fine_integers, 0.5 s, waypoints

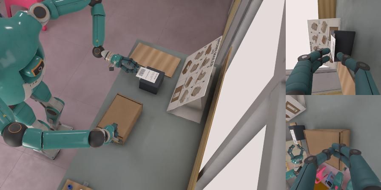R 641 -128 115, 7 57 -82, -4 -82 -57, 0, tips 0 -4 145, 12 4 147, -12 6 146. L 583 288 81, 99 -4 -14, -14 0 -99, 17, tips 0 17 145, 12 -16 146, -12 -17 146. Base. Camera 903 -637 1358, -14 52 -84, 93 36 6
64128,-12812,11474,-25324,832,-715,0,0,-435,14490,1152,401,14680,-1151,560,14610,58308,28810,8082,-12919,13424,-11732,1685,0,1741,14474,1152,-1632,14568,-1151,-1676,14605,0,0,0

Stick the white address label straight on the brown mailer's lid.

64120,-12807,11445,-25322,834,-707,0,0,-211,14454,1152,140,14619,-1151,548,14570,60385,28675,7893,-12589,13081,-11964,1997,0,1920,14581,1152,-1796,14631,-1151,-1776,14669,4,0,0
